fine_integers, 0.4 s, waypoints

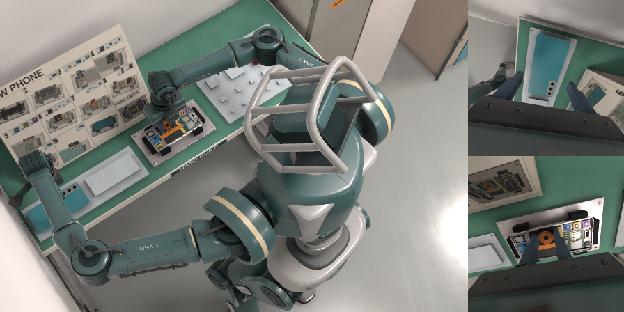R 480 49 40, 0 -1 -100, -16 -99 1, 30. L 509 432 76, 0 0 -100, 99 -16 0, 88. Base. Camera -268 618 1725, 29 -34 -90, -71 -70 4
48025,4919,4027,31238,-2446,-1,3016,50904,43240,7639,23884,20409,-13,8752,0,0,0

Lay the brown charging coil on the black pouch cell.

48034,4920,3892,31262,-2484,-24,4016,50908,43206,7643,23971,20304,-4,8752,-69,-29,-5
